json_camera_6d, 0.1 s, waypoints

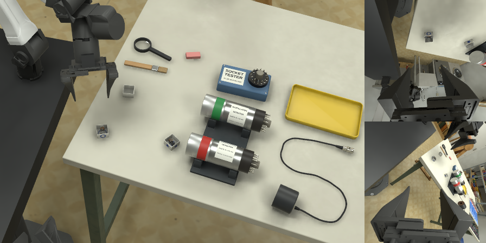R -293 217 1106, 20 -33 92, 80 -49 -35, 75. L -217 -64 1312, 5 95 30, 98 -11 17, 75. Camera 1175, 7 -59 -81
{"right": {"position": [-0.293, 0.217, 1.106], "rotation": [-0.571, -0.804, -0.168, 0.796, -0.492, -0.351], "gripper": 0.075}, "left": {"position": [-0.217, -0.064, 1.312], "rotation": [-0.192, -0.285, 0.939, 0.980, -0.108, 0.168], "gripper": 0.075}}

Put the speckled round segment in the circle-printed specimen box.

{"done": true}
